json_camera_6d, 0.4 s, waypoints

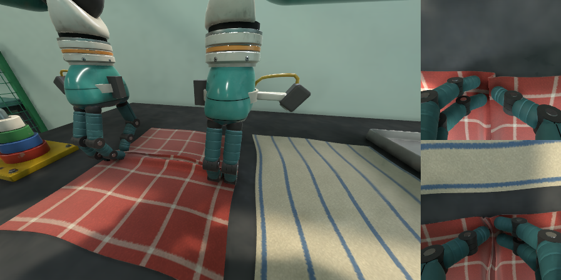R 26 46 228, 1 89 46, -29 44 -85, 6, tips 0 -10 140, 12 12 143, -12 14 143. L -177 18 276, -1 89 45, 27 -43 86, 8, tips 0 9 140, 12 -21 145, -12 -12 143. Base. Head 14 29. Camera 163, 0 -88 -48
{"right": {"position": [0.026, 0.046, 0.228], "rotation": [0.957, 0.123, -0.262, -0.290, 0.443, -0.848], "gripper": 0.006, "thumb": [0.000, -0.010, 0.140], "index": [0.012, 0.012, 0.143], "middle": [-0.012, 0.014, 0.143]}, "left": {"position": [-0.177, 0.018, 0.276], "rotation": [-0.962, -0.134, 0.239, 0.273, -0.431, 0.860], "gripper": 0.008, "thumb": [0.000, 0.009, 0.140], "index": [0.012, -0.021, 0.145], "middle": [-0.012, -0.012, 0.143]}, "base": [0.000, 0.000, 0.000], "head": [0.247, 0.498]}

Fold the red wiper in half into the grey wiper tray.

{"right": {"position": [0.027, 0.044, 0.229], "rotation": [0.956, 0.122, -0.266, -0.292, 0.446, -0.846], "gripper": 0.012, "thumb": [0.000, -0.016, 0.144], "index": [0.012, 0.014, 0.146], "middle": [-0.012, 0.014, 0.145]}, "left": {"position": [-0.177, 0.018, 0.279], "rotation": [-0.961, -0.132, 0.245, 0.278, -0.439, 0.855], "gripper": 0.011, "thumb": [0.000, 0.013, 0.143], "index": [0.012, -0.015, 0.145], "middle": [-0.012, -0.015, 0.145]}, "base": [0.000, 0.000, 0.000], "head": [0.247, 0.497]}
